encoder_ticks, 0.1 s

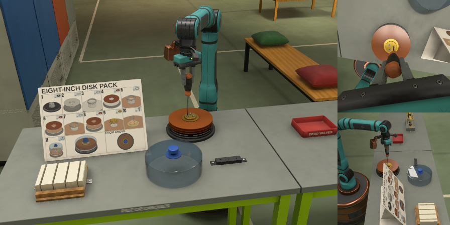R joints 5 -5 90 0 95 132, 592 -48 244, 0 -1 -100, 68 -73 1, 30. Base. Camera 1937 138 814, -87 -18 -47, -18 98 -3
2106,1986,3076,2045,3127,3551,30,0,0,2048

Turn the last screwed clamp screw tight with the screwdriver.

2108,1986,3078,2048,3125,3615,20,0,0,2048
